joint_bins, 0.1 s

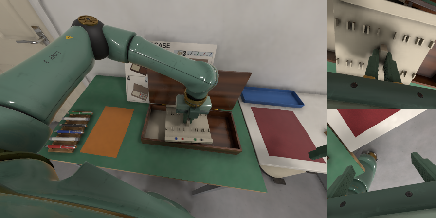R joints 136 73 -132 114 -113 96 -172, 429 -387 153, 0 0 -100, 0 -100 0, 110. L joints 105 19 -105 104 118 -91 132, 442 43 96, 0 1 -100, 35 -94 -1, 11. Torso joints 280. Base. Head 23 52. Camera 159 29 508, 57 24 -79, 39 -92 0

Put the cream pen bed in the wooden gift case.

128 128 128 128 128 128 128 255 125 120 130 114 129 127 118 0 128 128 128 128 128 128
